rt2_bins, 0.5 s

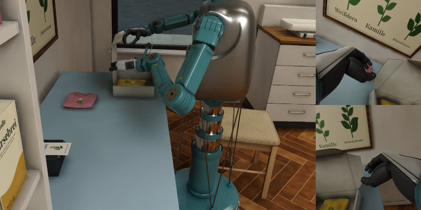R 541 -274 210, 22 79 -58, 97 -10 22, 23, tips 15 29 124, 21 66 125, 4 68 125. L 466 136 205, 60 -70 -40, -76 -65 1, 24, tips 15 -27 124, 21 -67 125, 4 -66 125. Base. Camera -11 1495 710, 18 -88 -44, -97 -22 5

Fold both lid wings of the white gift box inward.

0 170 126 124 160 165 125 189 128 126 128 128 129 128 128 128 128 140 128 127 139 136 128 190 128 128 128 128 128 128 128 128 128 128 128 128
